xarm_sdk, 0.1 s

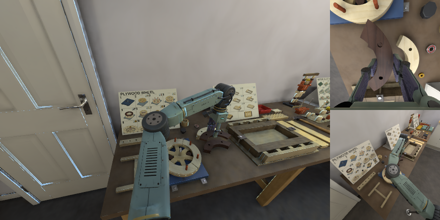R 671 -400 109, 0 -1 -100, 100 -9 1, 40. Base. Camera 245 -19 534, 85 -19 -49, -21 -98 0
arm.set_servo_cartesian([671.0, -399.8, 108.8, 179.7, 0.4, 84.6])
arm.set_gripper_position(283)
base.move(0.0, 0.0, 0.0)

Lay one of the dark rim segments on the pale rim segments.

arm.set_servo_cartesian([677.2, -351.2, 116.0, 180.2, -0.3, 77.0])
arm.set_gripper_position(214)
base.move(-0.2, 0.1, 0.0)
